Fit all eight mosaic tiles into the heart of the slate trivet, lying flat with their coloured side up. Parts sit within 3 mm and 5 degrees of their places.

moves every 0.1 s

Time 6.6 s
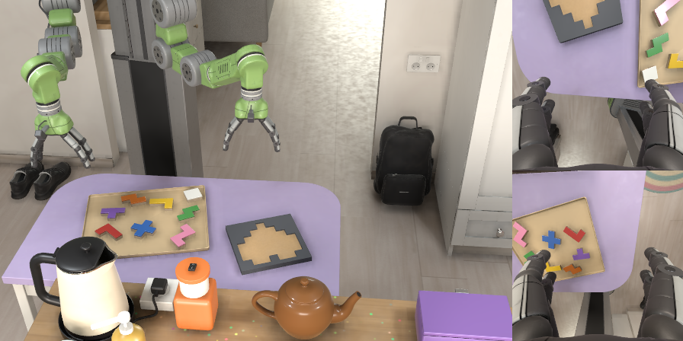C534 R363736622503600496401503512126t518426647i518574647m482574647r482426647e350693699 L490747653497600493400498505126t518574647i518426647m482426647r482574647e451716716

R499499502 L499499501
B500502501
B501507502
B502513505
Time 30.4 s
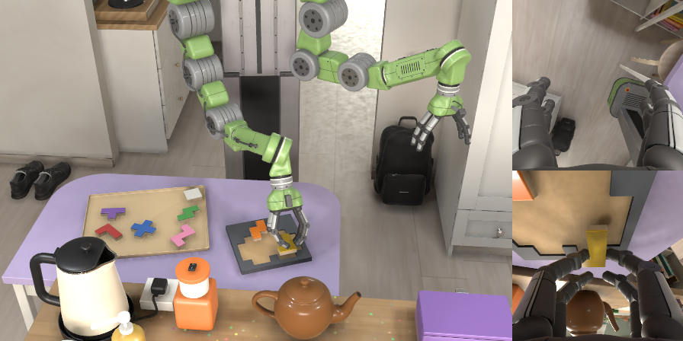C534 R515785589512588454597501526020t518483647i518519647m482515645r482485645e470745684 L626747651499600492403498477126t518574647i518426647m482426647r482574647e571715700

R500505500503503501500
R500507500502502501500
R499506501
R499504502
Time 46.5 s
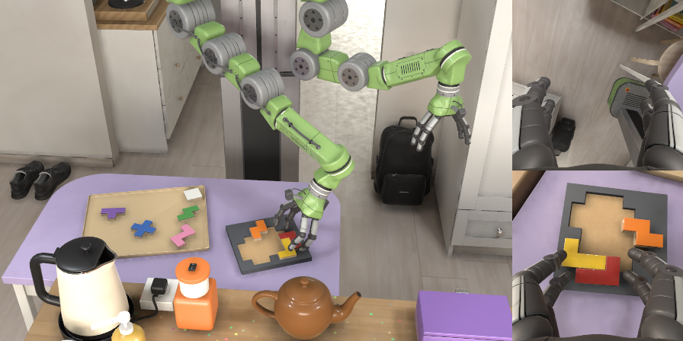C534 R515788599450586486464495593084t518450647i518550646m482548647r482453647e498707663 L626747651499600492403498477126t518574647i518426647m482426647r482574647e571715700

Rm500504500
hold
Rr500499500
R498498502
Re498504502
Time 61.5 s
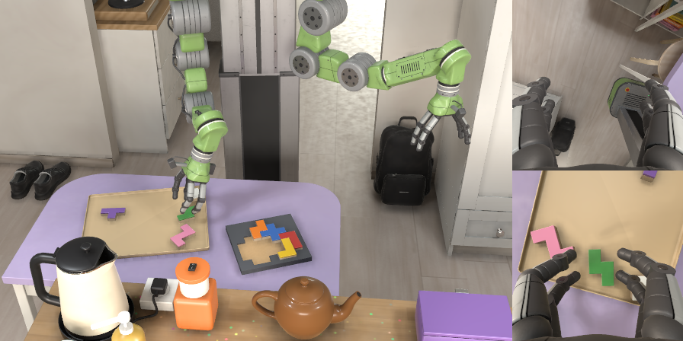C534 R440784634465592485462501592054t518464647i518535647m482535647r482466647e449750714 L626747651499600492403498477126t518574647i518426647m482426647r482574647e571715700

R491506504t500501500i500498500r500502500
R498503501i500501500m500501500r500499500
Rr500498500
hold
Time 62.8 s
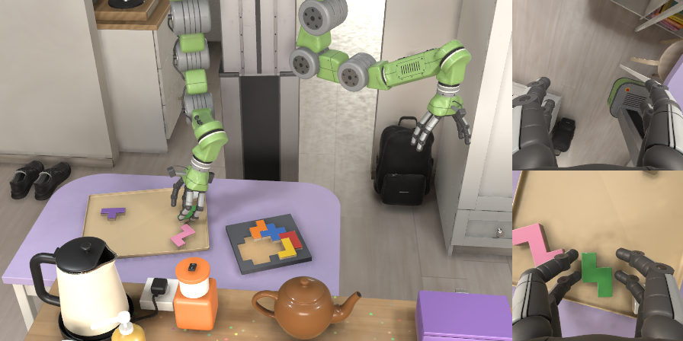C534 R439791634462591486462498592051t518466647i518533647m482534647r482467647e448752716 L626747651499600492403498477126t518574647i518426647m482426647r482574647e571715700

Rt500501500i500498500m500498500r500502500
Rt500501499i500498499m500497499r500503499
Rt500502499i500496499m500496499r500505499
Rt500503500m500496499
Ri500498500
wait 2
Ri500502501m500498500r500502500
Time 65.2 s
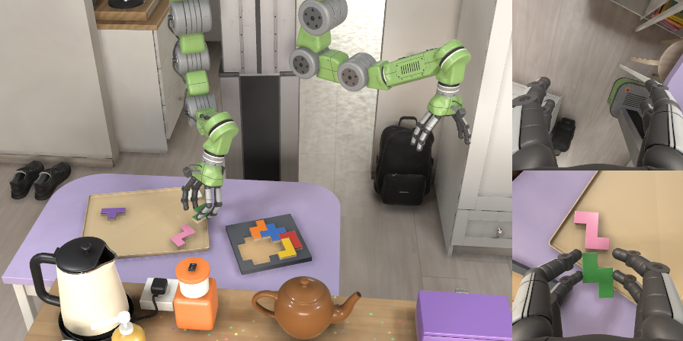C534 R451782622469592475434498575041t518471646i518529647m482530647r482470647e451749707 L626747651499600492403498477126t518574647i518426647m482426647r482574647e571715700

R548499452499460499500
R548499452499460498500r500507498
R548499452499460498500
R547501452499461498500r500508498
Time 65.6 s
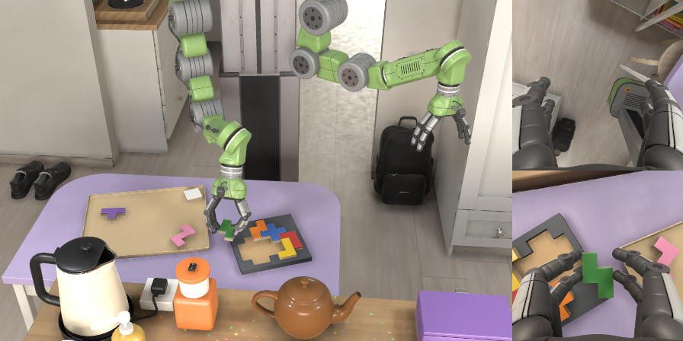C534 R474782598491592462402498520041t518471646i518529647m482530647r482470646e457746693 L626747651499600492403498477126t518574647i518426647m482426647r482574647e571715700

R541503457499465498500m500492498
R531506467499473498500
R519506480499482498500
R508504492r500509499
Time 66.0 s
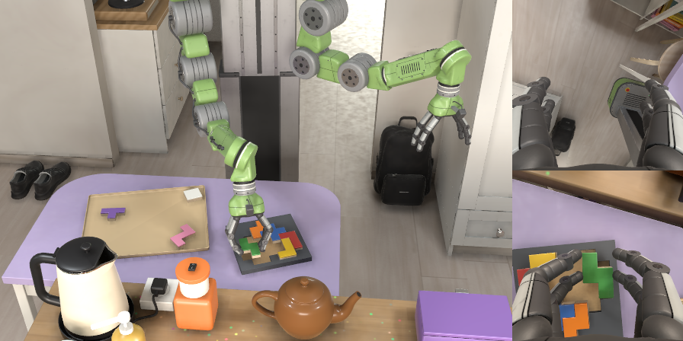C534 R488784584506592462402500482041t518471646i518529647m482530646r482470646e461741680 L626747651499600492403498477126t518574647i518426647m482426647r482574647e571715700

R502502499499498499500
Rm500491499
Rr500509498
hold
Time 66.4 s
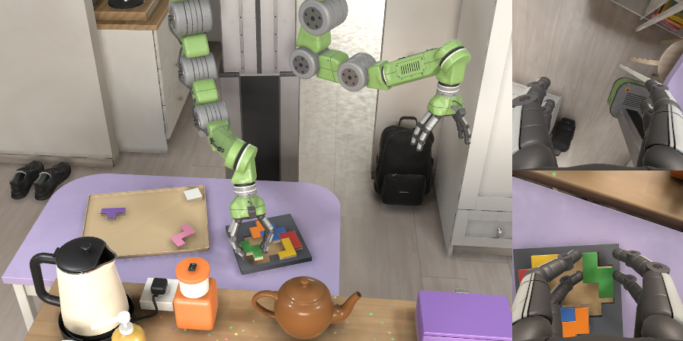C534 R490785583509592461402500478041t518471646i518529647m482530647r482470647e461741680 L626747651499600492403498477126t518574647i518426647m482426647r482574647e571715700

hold
R498500501500499500500m500490498r500510498
R498501502499498500500
R498503502
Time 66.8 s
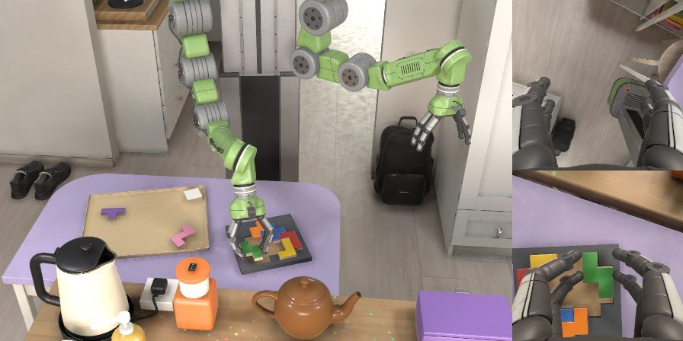C534 R489786583509592461403500477041t518471646i518529647m482530647r482471647e460741680 L626747651499600492403498477126t518574647i518426647m482426647r482574647e571715700

R499505501498498499500
R499506501m500489497
R498506501
R499504501r500510497
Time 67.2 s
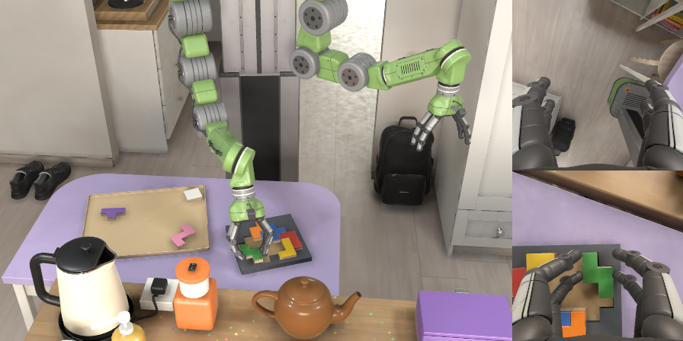C534 R489788583511591460403500475041t518471646i518529647m482529647r482470647e460742681 L626747651499600492403498477126t518574647i518426647m482426647r482574647e571715700

R499502501r500511497
hold
R498500500m500489497
hold
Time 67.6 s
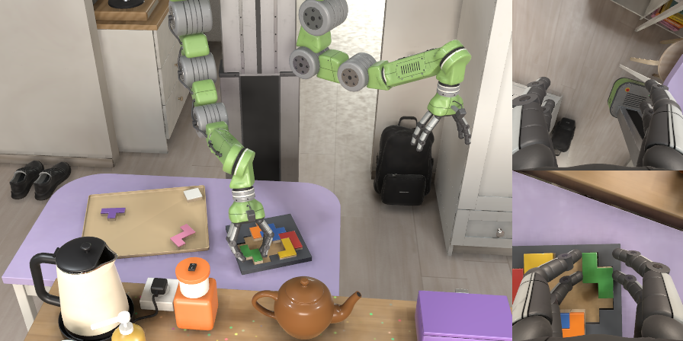C534 R489789583511591460403500475041t518471646i518529647m482529646r482470647e460742681 L626747651499600492403498477126t518574647i518426647m482426647r482574647e571715700

Rt500497500i500503500m500493498r500508498
Rt500493500i500507500m500498499r500503498
Ri500507500m500499499r500502498
Rm500501499r500502499
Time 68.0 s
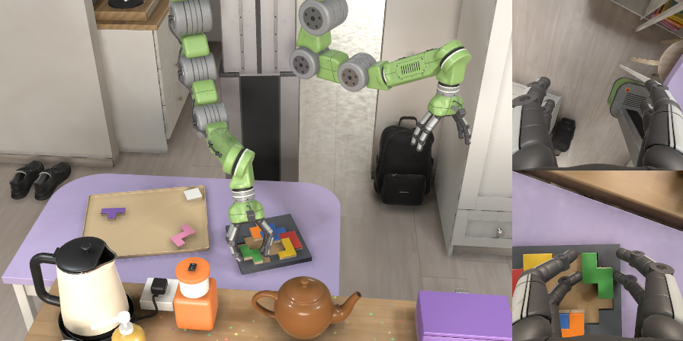C534 R489789583511591460403500475052t518465646i518534647m482530646r482469646e460742681 L626747651499600492403498477126t518574647i518426647m482426647r482574647e571715700

Rm500501500r500501500
Rm500502500r500500499
Rm500502500r500499500
Rm500504501r500497501
Rm500504501r500495501
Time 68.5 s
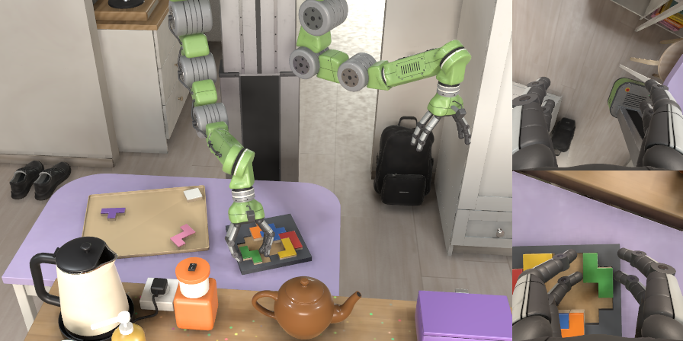C534 R489789583511591460403500475055t518464646i518536647m482533646r482468646e460742681 L626747651499600492403498477126t518574647i518426647m482426647r482574647e571715700

Rr500496501
Rm500503501
Rm500503501
R499497501
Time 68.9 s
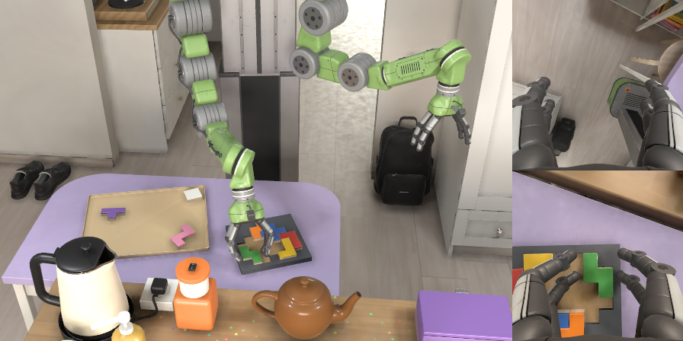C534 R489789583511591460403500475055t518464646i518536647m482535647r482465647e460742681 L626747651499600492403498477126t518574647i518426647m482426647r482574647e571715700

R499494501m500503500
R496487502500502500500m500501500
R491481505501506500500
R477480512503515500500m500499500
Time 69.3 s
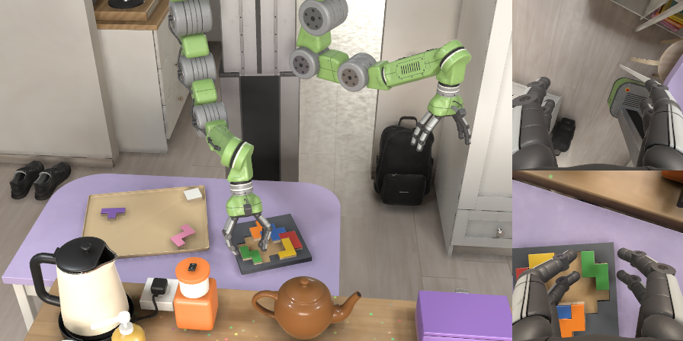C534 R486783584508591460402501482055t518464646i518536647m482537647r482465647e459742681 L626747651499600492403498477126t518574647i518426647m482426647r482574647e571715700

R463484518505524499500t500503500i500497500m500497500r500503500
R453491523505531500500t500508500i500491500m500492500r500508500
R448497525505535500500t500512500i500488500m500488500r500512500
R446500526503537501500t500501500i500497499m500497499r500503499
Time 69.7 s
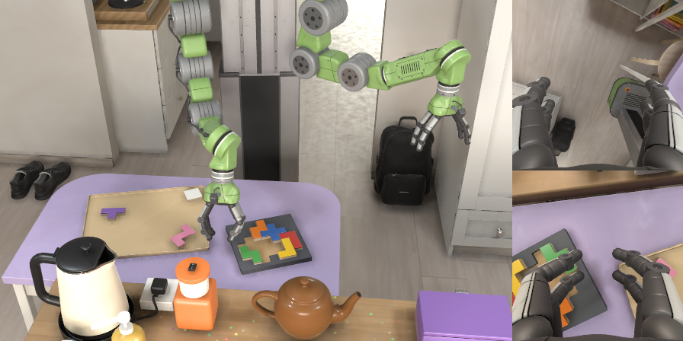C534 R469780593494594465402502520041t518472646i518529647m482530647r482471647e455743687 L626747651499600492403498477126t518574647i518426647m482426647r482574647e571715700

R446500526501537502500t500502500i500496499m500495499r500504499
R446503526499536503500t500504500i500496500m500496500r500504500
R448506525498535503500t500503500i500496500m500496500r500503500
R457509521498529503500t500502500i500497500m500497500r500503500
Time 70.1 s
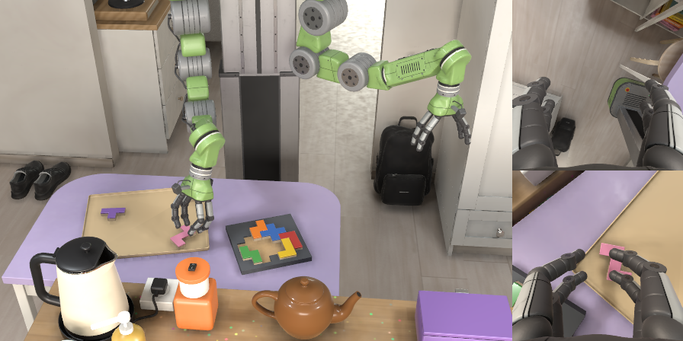C534 R444781604474593473429500570032t518475646i518524646m482525646r482476646e451746694 L626747651499600492403498477126t518574647i518426647m482426647r482574647e571715700

R468511515498522503500i500499500m500499500r500501500
R482510509499512502500t500502500i500497500m500497500r500503500
R492506504499505501500i500500501m500499500r500500501
Rt500502499i500497499m500497499r500503499
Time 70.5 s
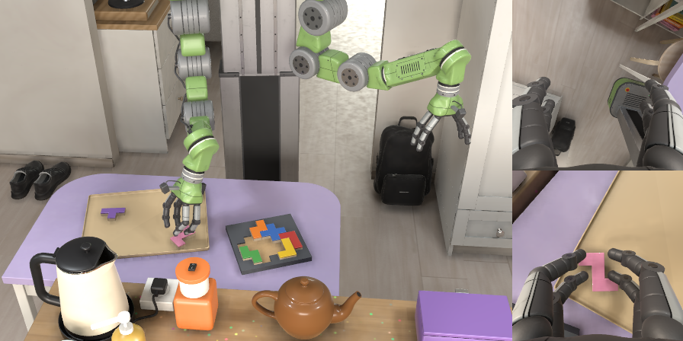C534 R437785608468592476441500581029t518477646i518522647m482523646r482477647e450748697 L626747651499600492403498477126t518574647i518426647m482426647r482574647e571715700

Rt500500501i500501500m500501500r500499500
Rt500500501m500501500
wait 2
R499501501
R499503501
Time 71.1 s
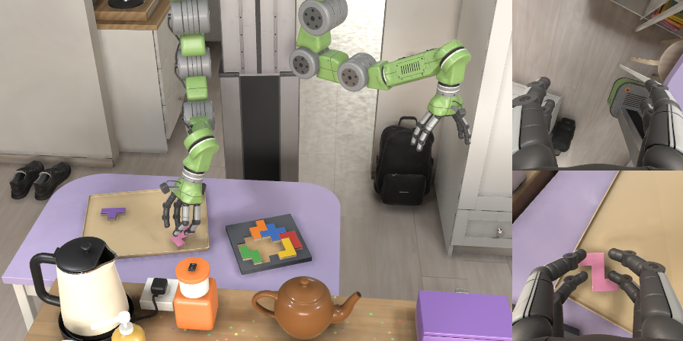C534 R437785608468591476441500581029t518477647i518523646m482523646r482477646e450748697 L626747651499600492403498477126t518574647i518426647m482426647r482574647e571715700

R499507501
R500510501
R499512501
R499511501t500504499i500498500m500498500r500502500
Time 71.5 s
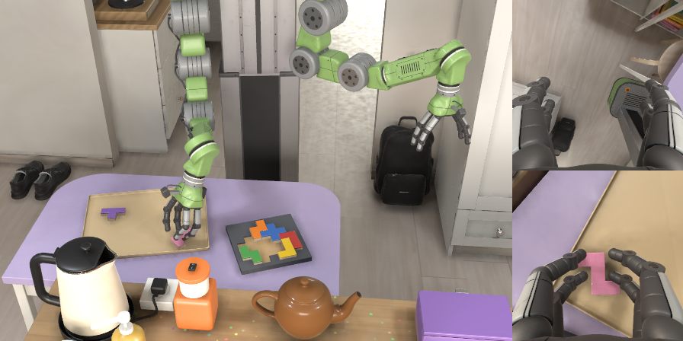C534 R437789608468592476441500581029t518477647i518523646m482523646r482477646e450749697 L626747651499600492403498477126t518574647i518426647m482426647r482574647e571715700

R499508501t500506499i500495500m500496500r500504500
R500504501r500504500
R500501500500499500500t500503500i500495500m500496500r500504500
Rt500501500i500499500m500499500r500501500
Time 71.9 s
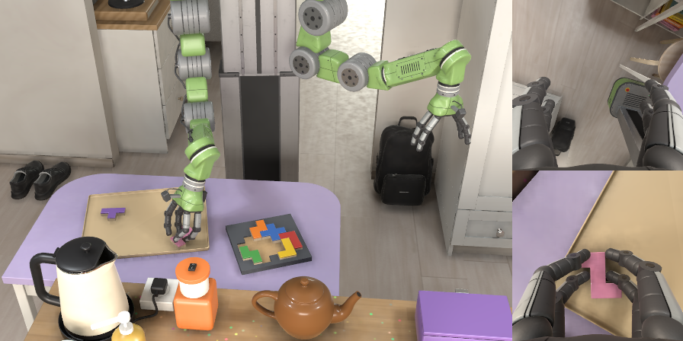C534 R437792608468592476441500581019t518483646i518519646m482520646r482480646e450749698 L626747651499600492403498477126t518574647i518426647m482426647r482574647e571715700

Rt500501499i500497499m500497499r500503499
Rt500502499r500503499
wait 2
R499497501
R499493501
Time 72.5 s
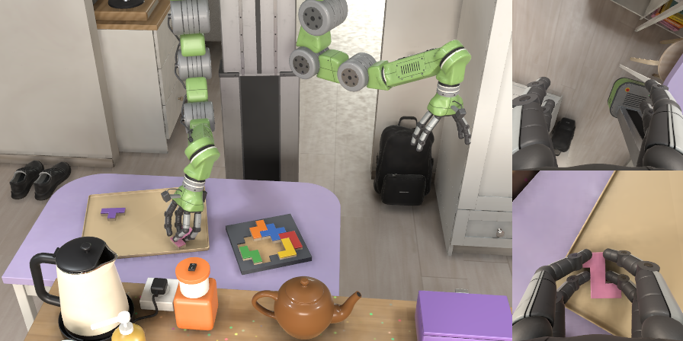C534 R437791607468592476440500580014t518485645i518515646m482519646r482482646e450749698 L626747651499600492403498477126t518574647i518426647m482426647r482574647e571715700

R501486501500501500500
R506481499
R519481495500504500500
R535483490500507500500
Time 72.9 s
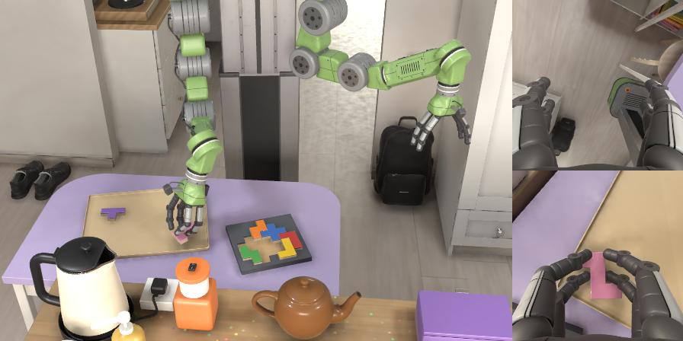C534 R441785606467592477442500582014t518485645i518515646m482519646r482482646e451747695 L626747651499600492403498477126t518574647i518426647m482426647r482574647e571715700

R555489484500510500500
R569495479500512500500
R576499478500513500500
R577499478500514499500
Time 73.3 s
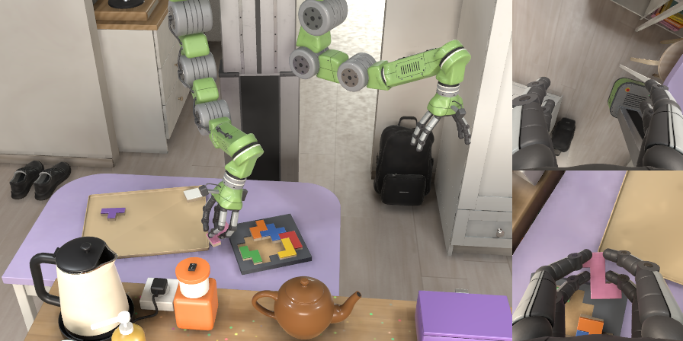C534 R468782598463591483457499590014t518485645i518515646m482519646r482482646e464739680 L626747651499600492403498477126t518574647i518426647m482426647r482574647e571715700

R572500480500513499500
R565501481499511499500
R548504487499508499500e533466472
R531506492499505498500e523473481
